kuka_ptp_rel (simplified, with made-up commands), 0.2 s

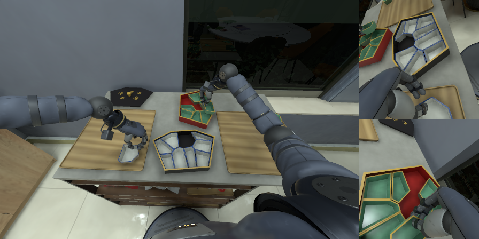R joints 44 38 -25 86 50 -85 0, 609 -306 886, -15 -4 -99, 93 32 -16, 0, tips 14 40 124, 24 53 126, 6 54 125, -10 43 56, -22 42 51. L joints 105 32 -123 105 115 -44 -27, 443 85 876, -13 24 -96, -6 97 25, 14, tips 15 -32 124, 23 -61 125, 6 -62 125, -10 -40 66, -21 -39 59. Torso joints 662. Base. Head -16 49. Camera 125 -21 1370, 63 -18 -75, -27 -96 0

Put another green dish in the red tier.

R: PTP_REL {A1 5.08, A2 -3.81, A3 -2.62, A4 -8.25, A5 2.14, A6 1.28, A7 -9.97}
R: GRIP(0.4)
L: GRIP(14.0)
